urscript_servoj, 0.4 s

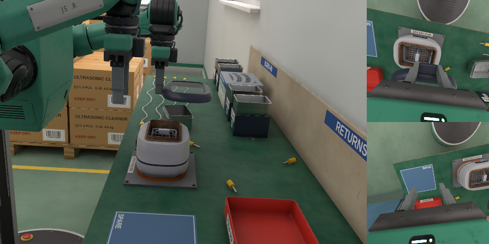R joints 156 75 -126 119 118 -108 44, 397 -406 298, 0 0 -100, 0 100 0, 56. L joints 106 7 -83 97 108 -97 93, 459 -92 236, -1 1 -100, -1 100 1, 43. Torso joints 524. Base. Camera 514 -1155 504, 2 94 -33, 100 0 7
servoj([2.7207, 1.3098, -2.1910, 2.0848, 2.0535, -1.8771, 0.7638]) # right
rq_move(126) # right
servoj([1.8545, 0.1140, -1.4512, 1.6902, 1.8786, -1.6908, 1.6199]) # left
rq_move(155) # left
set_torso([0.524])
set_base([0.000, 0.000, 0.0000])

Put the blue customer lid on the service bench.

servoj([2.4920, 1.1454, -2.0741, 2.1525, 2.0572, -1.6758, 0.9311]) # right
rq_move(167) # right
servoj([1.7616, 0.2199, -1.5212, 1.6441, 1.7649, -1.6590, 1.4457]) # left
rq_move(189) # left
